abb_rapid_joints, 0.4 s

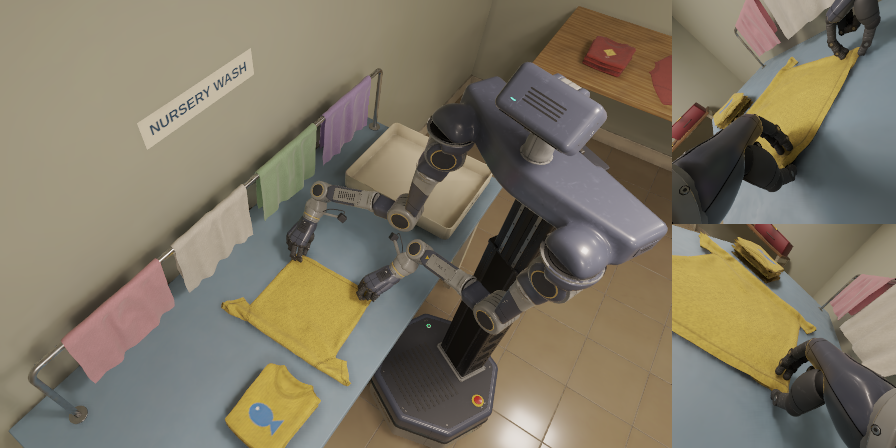R joints 46 17 10 56 48 -75 -101, 422 -407 819, 18 10 -98, 84 50 21, 21, tips 15 26 124, 24 62 125, 6 62 125, -10 41 66, -21 39 60. L joints -82 18 1 54 -53 -69 97, 286 -175 819, 21 -2 -98, -98 5 -21, 21, tips 15 -27 124, 24 -62 125, 6 -65 125, -10 -40 66, -21 -39 59. Torso joints 744. Base. Camera 764 478 2218, -29 -54 -79, -90 44 3
T_ROB_R: MoveAbsJ [45.9,16.9,10.5,55.7,47.8,-75.2,-101.2], vmax, fine, tool0;
T_ROB_R: g_MoveTo 21.1;
T_ROB_R: Set_thumb [15.5,26.2,124.2];
T_ROB_R: Set_index [23.7,62.5,125.4];
T_ROB_R: Set_middle [6.1,62.3,125.3];
T_ROB_R: Set_ring [-9.6,40.5,65.7];
T_ROB_R: Set_little [-21.0,38.8,59.6];
T_ROB_L: MoveAbsJ [-82.4,17.7,0.9,54.2,-52.7,-69.5,97.2], vmax, fine, tool0;
T_ROB_L: g_MoveTo 21.3;
T_ROB_L: Set_thumb [15.4,-27.2,124.1];
T_ROB_L: Set_index [23.9,-62.2,125.5];
T_ROB_L: Set_middle [6.2,-64.7,125.0];
T_ROB_L: Set_ring [-10.2,-40.5,66.2];
T_ROB_L: Set_little [-21.2,-39.0,59.4];
Set_torso [743.6];
Set_base [0.0,0.0,0.0];

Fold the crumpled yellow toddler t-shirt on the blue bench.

T_ROB_R: MoveAbsJ [45.9,16.9,10.5,55.2,48.0,-75.0,-101.6], vmax, fine, tool0;
T_ROB_R: g_MoveTo 8.1;
T_ROB_R: Set_thumb [15.4,32.1,124.2];
T_ROB_R: Set_index [23.7,54.3,125.5];
T_ROB_R: Set_middle [6.1,54.2,125.3];
T_ROB_R: Set_ring [-9.6,40.2,65.2];
T_ROB_R: Set_little [-20.8,38.8,59.7];
T_ROB_L: MoveAbsJ [-82.5,17.8,0.9,53.9,-52.8,-69.4,97.3], vmax, fine, tool0;
T_ROB_L: g_MoveTo 8.5;
T_ROB_L: Set_thumb [15.4,-33.1,124.1];
T_ROB_L: Set_index [24.0,-53.2,125.6];
T_ROB_L: Set_middle [6.1,-57.2,125.1];
T_ROB_L: Set_ring [-10.2,-40.6,66.2];
T_ROB_L: Set_little [-20.9,-38.9,59.5];
Set_base [0.2,0.1,0.0];
